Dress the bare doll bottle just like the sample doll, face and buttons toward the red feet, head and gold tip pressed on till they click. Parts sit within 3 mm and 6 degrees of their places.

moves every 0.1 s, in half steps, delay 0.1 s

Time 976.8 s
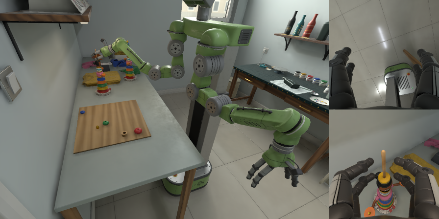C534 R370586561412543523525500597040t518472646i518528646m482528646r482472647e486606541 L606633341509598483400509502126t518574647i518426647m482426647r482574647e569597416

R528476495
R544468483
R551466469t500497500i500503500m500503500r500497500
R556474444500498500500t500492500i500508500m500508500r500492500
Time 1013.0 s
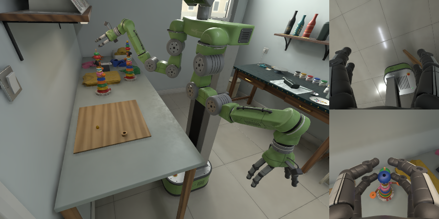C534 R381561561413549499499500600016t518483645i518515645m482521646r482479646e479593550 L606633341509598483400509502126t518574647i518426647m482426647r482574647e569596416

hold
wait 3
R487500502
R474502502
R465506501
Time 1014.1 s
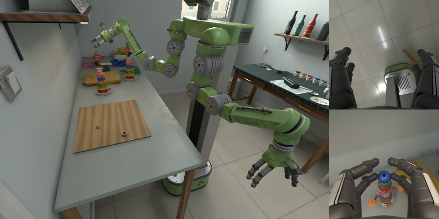C534 R372563561413549499499500600016t518483645i518515645m482521646r482479646e474591550 L606633341509598483400509502126t518574647i518426647m482426647r482574647e569596416

R499510502
R504510502
R504510502
R502514501
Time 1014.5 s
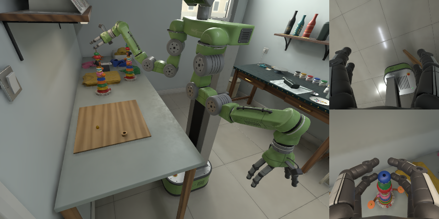C534 R370565561413549499499500600016t518483645i518515645m482521646r482479646e474592550 L606633341509598483400509502126t518574647i518426647m482426647r482574647e569596416

R500516500
R500516500
R499516502
R500516500t500497501i500503501m500497499r500503499
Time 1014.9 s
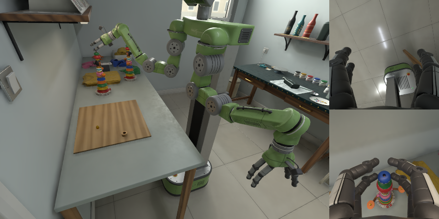C534 R370568561413549499499500600016t518483645i518515645m482521646r482479646e475595549 L606633341509598483400509502126t518574647i518426647m482426647r482574647e569596416

R500516500t500492502i500509502m500503500r500497500
Rt500488502i500513502m500508500r500493500
Ri500512501m500508500r500492500
R502500501
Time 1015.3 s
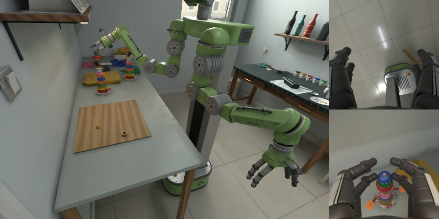C534 R370571561413549499499500600029t518477647i518522646m482523646r482476646e476596549 L606633341509598483400509502126t518574647i518426647m482426647r482574647e569596416

Rr500497500
hold
hold
R514488503
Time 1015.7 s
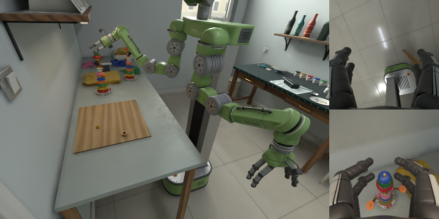C534 R370572561413549499499500600042t518471647i518529647m482529646r482471646e476597549 L606633341509598483400509502126t518574647i518426647m482426647r482574647e569596416

R531476501
R547466494500498500500
R558466482499494502500t500504500i500497500m500497500r500502500
R565478456499490502500t500506500i500495500m500495500r500505500e529512489 Le500498500
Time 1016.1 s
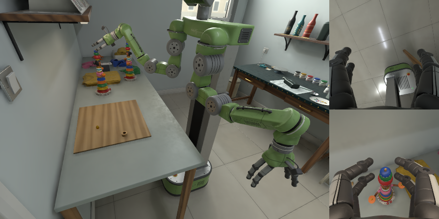C534 R377566560412548498498500600042t518471647i518529647m482529646r482471646e478596549 L606633341509598483400509502126t518574647i518426647m482426647r482574647e569596416

R563498430499486502500
R551518411499488502500t500505500i500495500m500495500r500505500
R536534401i500496500m500495500r500505500
R523546396500500500500t500504499i500496499m500496499r500504499
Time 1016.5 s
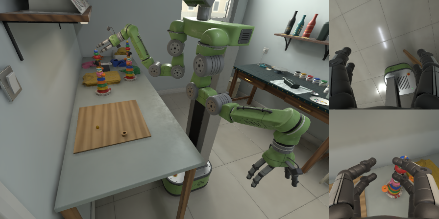C534 R388566547412547492491500600031t518477647i518524646m482525646r482475646e486600544 L606633341509598483400509501126t518574647i518426647m482426647r482574647e569596417

R515550397499504497500t500504499i500495499m500495499r500505499
R514552400499504497500t500499500i500499500m500499500r500501500
R514552400501504498500
R513554402500504500500t500498500r500499501
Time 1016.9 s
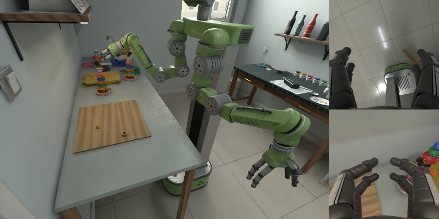C534 R392578522412547494493500600024t518481646i518520646m482520646r482480646e494608534 L606633341509598483400509502126t518574647i518426647m482426647r482574647e569596417

R513554402
R512558404
R512560406
R510562410500496500500
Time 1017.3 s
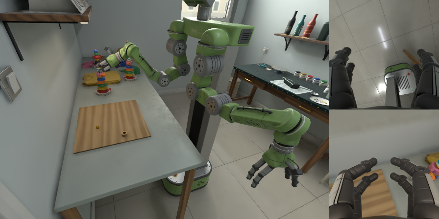C534 R394588504412547496495500600026t518479646i518521646m482521646r482479647e499613528 L606633341509598483400509502126t518574647i518426647m482426647r482574647e569596417

R510566410499494502500
R511570413499490502500
R512570415499488502500
R509572416499488502500
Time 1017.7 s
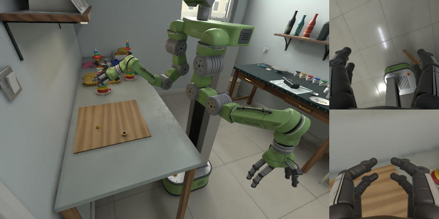C534 R397604482412547492490500600026t518479646i518521646m482521646r482479647e503618525 L606633340509598483400509502126t518574647i518426647m482426647r482574647e569596417

R507574420498486504500
R508576422498484504500
R511578422498482504500
R509578421498482504500
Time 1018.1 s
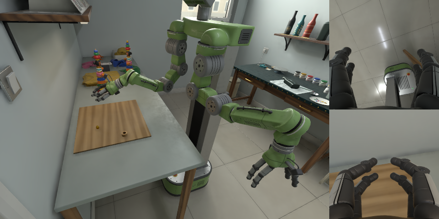C534 R398618466412545484482500598026t518479646i518521646m482521646r482479647e505622523 L606633340509598483400509502126t518574647i518426647m482426647r482574647e569596417

R508576422499484502500
R509572425499484502500
R508566431498484504500
R505552448498488504500
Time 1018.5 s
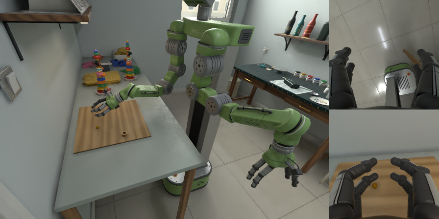C534 R400636446414543473470500595026t518479646i518521646m482521646r482479647e505625520 L606633340509598483400509502126t518574647i518426647m482426647r482574647e569596417

R504534468499492502500
R503516486
hold
hold
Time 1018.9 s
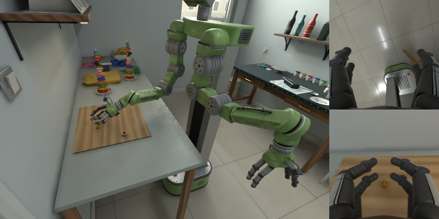C534 R401643440415542469465499594026t518479646i518521646m482521646r482479647e504626517 L606633340509598483400509502126t518574647i518426647m482426647r482574647e569596417

R501498503
R501500503
R501510503
R501522503498498499500
R499534502
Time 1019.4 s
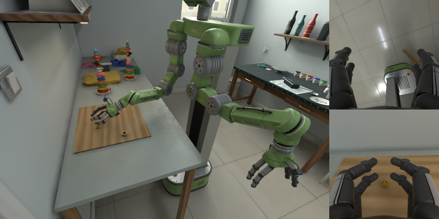C534 R401644440415542469465499594026t518479646i518521646m482521646r482479647e504627518 L606633340509598483400509502126t518574647i518426647m482426647r482574647e569596417

R499542502
R501536503
R501526503t500502500i500498500m500498500r500503500
R501520503t500508500i500492500m500492500r500508500
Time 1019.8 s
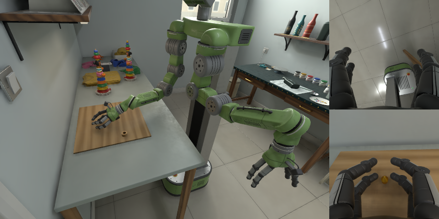C534 R401652439415542468465500594026t518479646i518521646m482521646r482479647e504628518 L606633341509598483400509502126t518574647i518426647m482426647r482574647e569596417

R502516501t500509500i500490500m500491500r500505500
Rt500504500i500496500m500496500r500505500
Rt500503500i500496500m500501500r500501500
R501502503t500501499i500497498m500495498r500506498
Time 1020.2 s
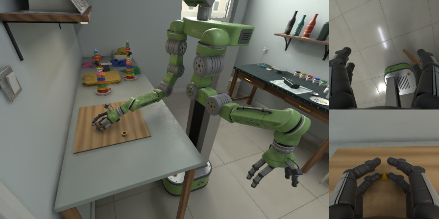C534 R401655439415542468465500594010t518487646i518513646m482515647r482484647e504629518 L606633341509598483400509502126t518574647i518426647m482426647r482574647e569596417

Rt500502499
Rt500502499i500497499m500493498r500507498
hold
R501496503
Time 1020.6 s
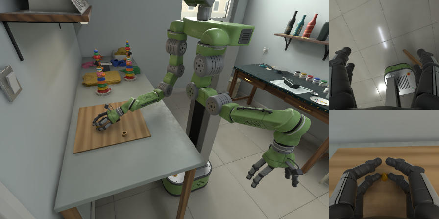C534 R401655439415542468464500593006t518489645i518510645m482515646r482485647e504629518 L606633340509598483400509502126t518574647i518426647m482426647r482574647e569596417

R501492503
R501482503
R501476503
R501472503
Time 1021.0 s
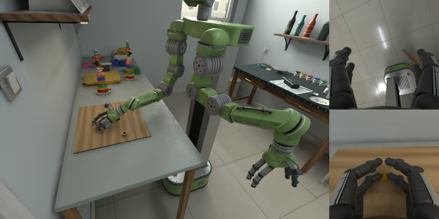C534 R401654439415542468464500593004t518490645i518510645m482515646r482485647e504628518 L606633340509598483400509502126t518574647i518426647m482426647r482574647e569596417

R502470501
R501480503
hold
hold
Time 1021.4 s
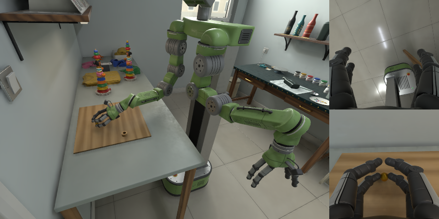C534 R401649439415542468464500593004t518490645i518510645m482515646r482485647e504628518 L606633341509598483400509502126t518574647i518426647m482426647r482574647e569596417

hold
R498488512500502500500
R492478527
R483462548500504500500
